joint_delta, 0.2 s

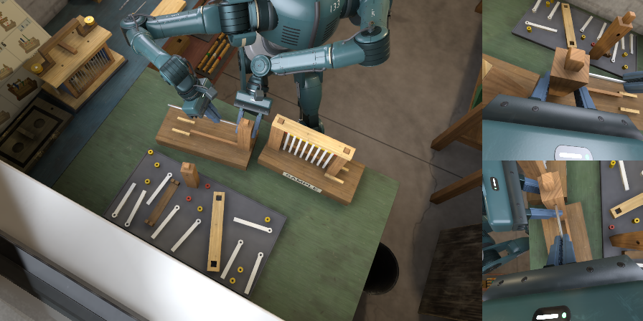R joints 127 107 -108 129 -70 84 -32, 317 -341 1034, 27 43 -86, 86 -51 1, 4. L joints 109 -24 -106 94 -126 68 -77, 361 -256 989, 64 -38 -66, -51 -86 0, 43. Torso joints 383. Base. Camera 825 -390 1907, -37 10 -92, 22 98 1

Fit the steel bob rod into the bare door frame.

R495497494506494488504497 L500502500502499500501490 B500500500
